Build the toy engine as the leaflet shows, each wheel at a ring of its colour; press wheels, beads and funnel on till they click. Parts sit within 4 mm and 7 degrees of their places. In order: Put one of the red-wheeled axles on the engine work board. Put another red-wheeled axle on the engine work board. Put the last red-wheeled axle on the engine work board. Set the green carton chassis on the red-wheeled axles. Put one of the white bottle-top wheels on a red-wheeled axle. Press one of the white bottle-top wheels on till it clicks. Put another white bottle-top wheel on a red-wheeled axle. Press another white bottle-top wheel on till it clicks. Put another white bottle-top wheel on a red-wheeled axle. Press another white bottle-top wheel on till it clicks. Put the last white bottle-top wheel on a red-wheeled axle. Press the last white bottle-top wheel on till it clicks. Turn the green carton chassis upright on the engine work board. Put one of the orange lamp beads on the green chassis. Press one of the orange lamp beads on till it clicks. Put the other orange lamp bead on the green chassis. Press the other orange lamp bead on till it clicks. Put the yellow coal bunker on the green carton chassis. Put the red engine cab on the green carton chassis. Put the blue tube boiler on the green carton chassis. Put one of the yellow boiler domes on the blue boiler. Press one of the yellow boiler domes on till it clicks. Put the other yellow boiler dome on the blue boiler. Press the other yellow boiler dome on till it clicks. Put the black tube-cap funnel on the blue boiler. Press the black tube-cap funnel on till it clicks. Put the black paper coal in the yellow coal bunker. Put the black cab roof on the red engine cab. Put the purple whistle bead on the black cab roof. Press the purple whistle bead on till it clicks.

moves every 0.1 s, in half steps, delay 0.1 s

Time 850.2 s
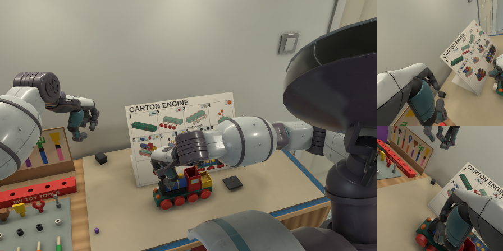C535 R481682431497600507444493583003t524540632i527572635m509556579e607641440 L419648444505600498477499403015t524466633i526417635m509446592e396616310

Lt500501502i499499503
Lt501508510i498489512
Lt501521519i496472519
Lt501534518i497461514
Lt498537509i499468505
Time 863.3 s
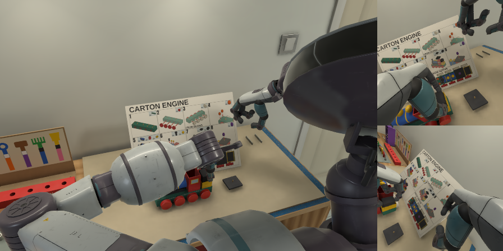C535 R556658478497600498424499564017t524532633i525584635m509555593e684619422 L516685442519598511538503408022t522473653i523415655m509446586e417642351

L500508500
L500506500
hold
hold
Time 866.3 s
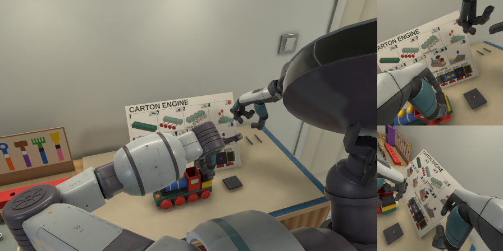C535 R556658478497600498424499564017t524532633i525584635m509555593e684619422 L517683442519598503540495408022t522473653i523415655m509446586e419640355

L500510500
L500508500
L500508500
L500510500t499497499i500504499
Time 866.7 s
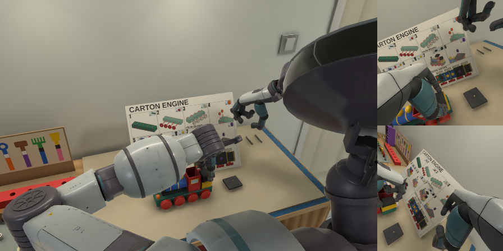C535 R556658478497600498424499564017t524532633i525584635m509555593e684619422 L517685442519598503540495408022t522473653i523415655m509446586e419641355

hold
hold
hold
hold
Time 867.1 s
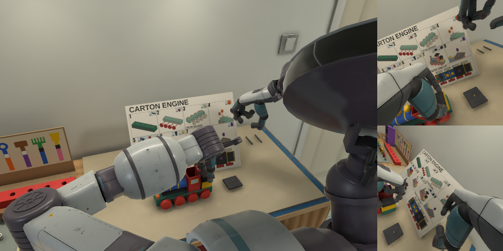C535 R556658478497600498424499564017t524532633i525584635m509555593e684619422 L517686442519598503540495408022t521473653i523415655m509446586e419642354

L500496500
L500494500
L500494500
L500496500
L500496500
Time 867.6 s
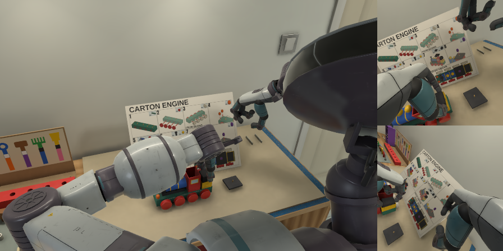C535 R556658478497600498424499564017t524532633i525584635m509555593e684619422 L517685442519598503540495408022t521473653i523415655m509446586e419641354

hold
hold
hold
L500504500
L500508500
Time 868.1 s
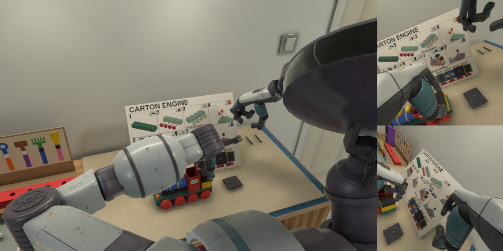C535 R556658478497600498424499564017t524532633i525584635m509555593e684619422 L517685442519598503540495408022t521473653i523415655m509446586e419641355

hold
hold
hold
Rt500499502i500502503m500500501
Rt501493509i500511512m499501514
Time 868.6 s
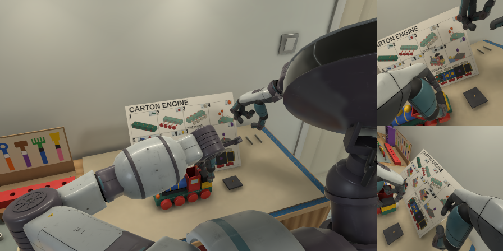C535 R556658478497600498424499564017t524532633i525584635m509555593e684619422 L517686442519598503540495408022t521473653i523415655m509446586e419642354

Rt501478519i502527519m498513538 Lt501497500
Rt499465518i503538514m499548556
Rt499467511i506532506m501571546
Rt498477501i507517500m502554523
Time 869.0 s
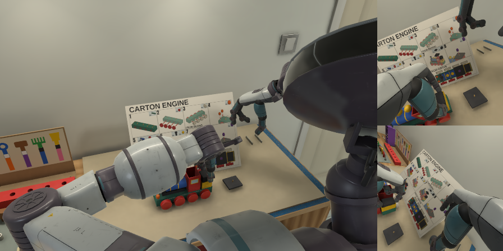C535 R556658478497600498424499564091t524498654i528624654m507595651e684619422 L517686442519598503540495408022t521473653i523415655m509446586e419642354

Rt498489499i506506500m502530503
Rt498494499i503501500m501513500
Rm500509500
hold
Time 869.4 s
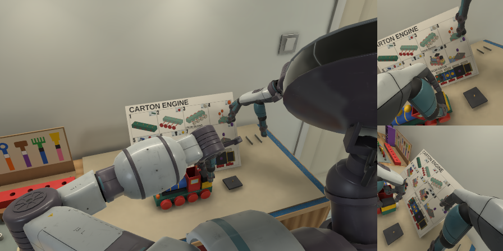C535 R556658478497600498424499564119t522487652i534629654m509627655e684619422 L517686442519598503540495408022t521473653i523415655m509446586e419642354

hold
Rt500506502i500496501m500497500 Lt500498500i500501500
Rt500509502i500493501m500493500 Lt500499500i500501500
Rt500512502i500490501m500490500 Lt500501500i500499500
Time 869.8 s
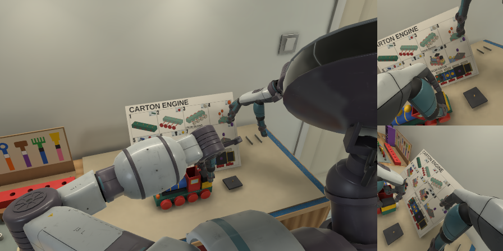C535 R556658478497600498424499564118t522489652i534627655m509629655e684619422 L517686442519598503540495408022t521473653i523415655m509446586e419642354

Rt500511501i500490500m500489500
Rt500508500i500490500m500489500 Lt500502500i500499500
Ri500490500m500489500 Li500499500
Rt500491499i500501500m501500500 Lt500505500i499494500
